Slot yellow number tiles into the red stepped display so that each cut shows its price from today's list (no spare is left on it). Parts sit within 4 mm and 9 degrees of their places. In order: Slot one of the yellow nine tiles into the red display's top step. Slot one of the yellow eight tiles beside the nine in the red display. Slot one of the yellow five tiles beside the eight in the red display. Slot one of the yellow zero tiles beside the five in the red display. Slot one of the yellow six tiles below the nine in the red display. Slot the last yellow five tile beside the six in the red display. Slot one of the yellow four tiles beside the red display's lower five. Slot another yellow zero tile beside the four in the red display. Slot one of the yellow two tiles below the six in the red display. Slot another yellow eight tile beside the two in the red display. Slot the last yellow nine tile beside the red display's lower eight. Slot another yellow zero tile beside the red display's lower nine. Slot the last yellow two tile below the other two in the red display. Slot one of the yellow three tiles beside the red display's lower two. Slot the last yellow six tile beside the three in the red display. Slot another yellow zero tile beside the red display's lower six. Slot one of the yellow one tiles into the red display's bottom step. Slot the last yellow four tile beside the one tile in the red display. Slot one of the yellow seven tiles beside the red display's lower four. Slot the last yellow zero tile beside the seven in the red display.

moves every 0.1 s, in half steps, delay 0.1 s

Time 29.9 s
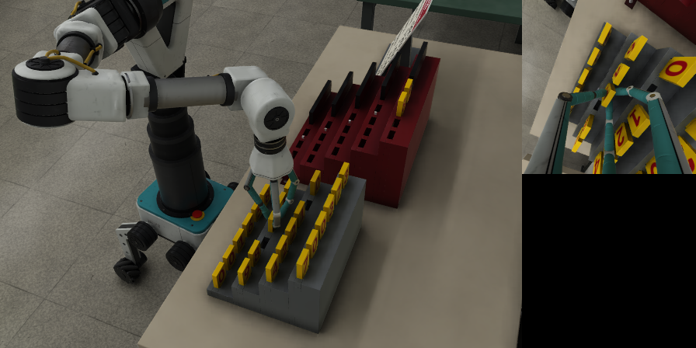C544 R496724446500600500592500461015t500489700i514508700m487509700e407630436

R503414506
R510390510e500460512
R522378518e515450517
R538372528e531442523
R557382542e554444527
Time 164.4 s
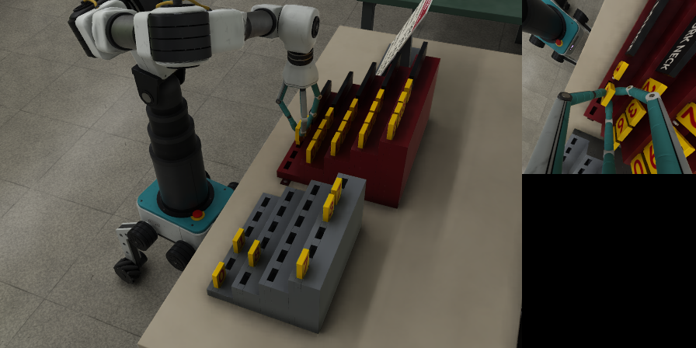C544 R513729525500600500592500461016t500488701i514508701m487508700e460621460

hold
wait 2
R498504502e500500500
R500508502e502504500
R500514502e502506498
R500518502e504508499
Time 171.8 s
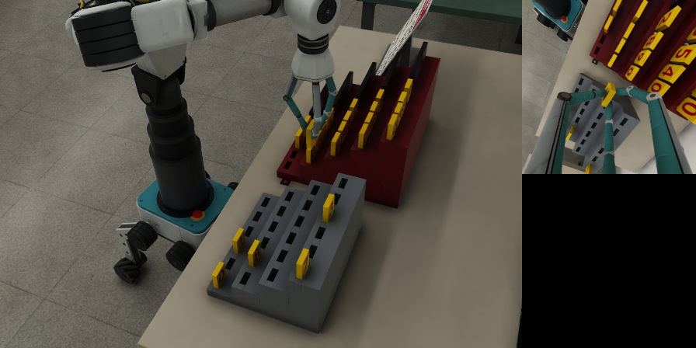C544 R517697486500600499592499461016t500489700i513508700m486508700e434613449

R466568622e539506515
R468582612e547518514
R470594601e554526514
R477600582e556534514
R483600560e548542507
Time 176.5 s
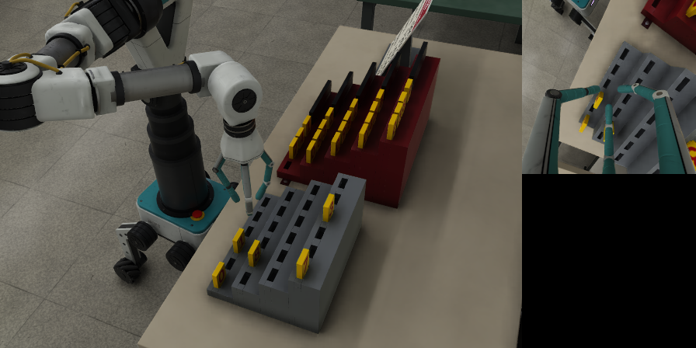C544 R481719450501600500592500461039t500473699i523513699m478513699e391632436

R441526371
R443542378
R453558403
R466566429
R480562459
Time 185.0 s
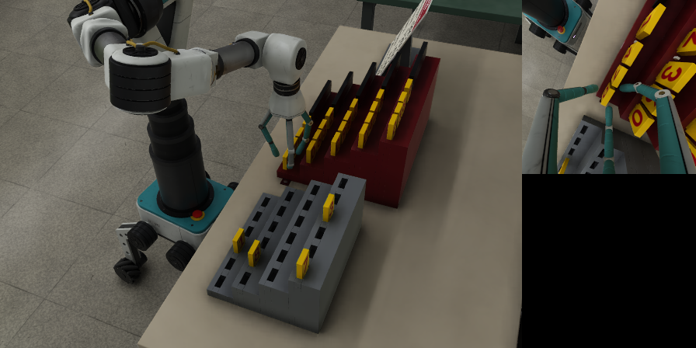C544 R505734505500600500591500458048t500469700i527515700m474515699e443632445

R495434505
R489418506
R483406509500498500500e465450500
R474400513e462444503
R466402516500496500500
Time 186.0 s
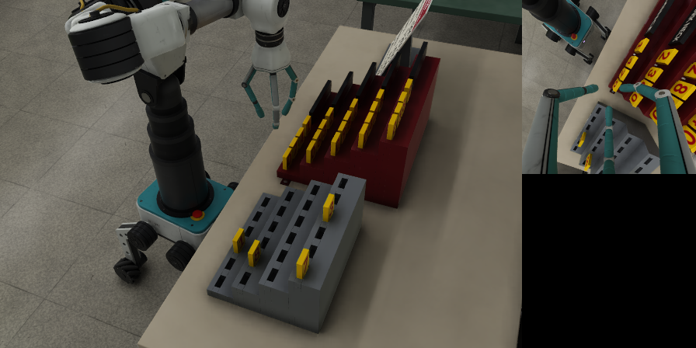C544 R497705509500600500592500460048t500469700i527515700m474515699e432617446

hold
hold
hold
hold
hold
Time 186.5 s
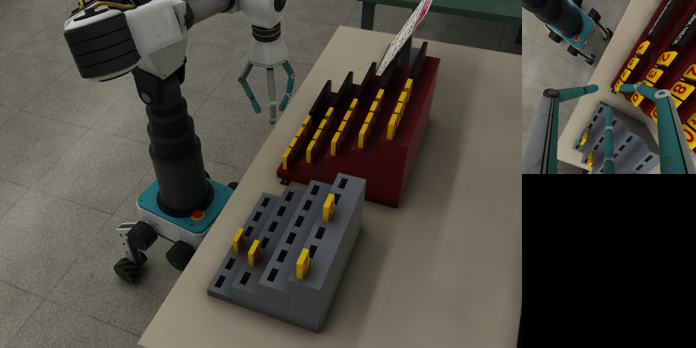C544 R495703510500600500592500461048t500469700i527515700m474515699e431615446

hold
hold
hold
hold
hold
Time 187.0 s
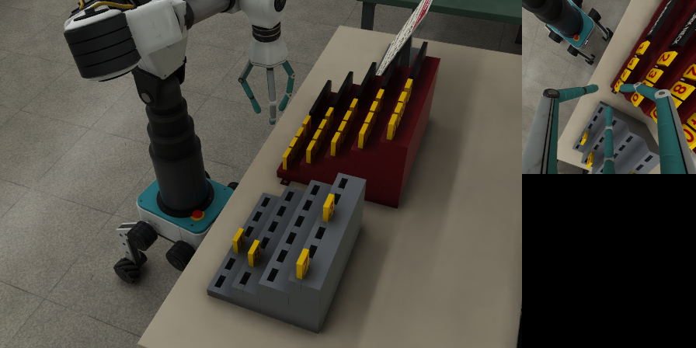C544 R495703510500600500592500461048t500469700i527515700m474515699e431615446

done
